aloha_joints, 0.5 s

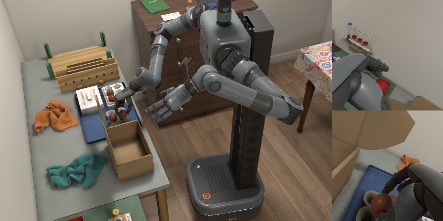R joints 41 42 -74 107 4 -62 94, 563 -10 102, 16 19 -97, 99 0 16, 21, tips 16 19 124, 26 70 125, 6 44 68, -13 41 60. L joints -48 63 76 132 -99 60 -96, 418 396 486, 68 -45 -57, -56 -83 -1, 96, tips 17 13 122, 29 -106 123, 6 -107 125, -18 -107 121. Torso joints 765. Base. Camera 496 1480 1456, -8 -73 -68, -98 16 -6
[-0.835, 1.106, 1.325, 2.297, -1.726, 1.044, -1.668, 1.00, 0.017, 0.013, 0.122, 0.029, -0.106, 0.123, 0.006, -0.107, 0.125, -0.018, -0.107, 0.121, 0.723, 0.729, -1.285, 1.872, 0.070, -1.084, 1.634, 0.22, 0.016, 0.019, 0.124, 0.026, 0.070, 0.125, 0.006, 0.044, 0.068, -0.013, 0.041, 0.060, 0.765, 0.000, 0.000, 0.000]

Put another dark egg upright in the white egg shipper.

[-0.835, 1.106, 1.325, 2.295, -1.724, 1.045, -1.669, 1.00, 0.017, 0.013, 0.122, 0.029, -0.106, 0.124, 0.006, -0.107, 0.125, -0.018, -0.107, 0.121, 0.636, 0.930, -1.188, 2.020, 0.084, -1.211, 1.765, 0.06, 0.019, 0.029, 0.122, 0.025, 0.059, 0.123, 0.006, 0.044, 0.064, -0.013, 0.042, 0.057, 0.765, 0.000, 0.000, 0.000]
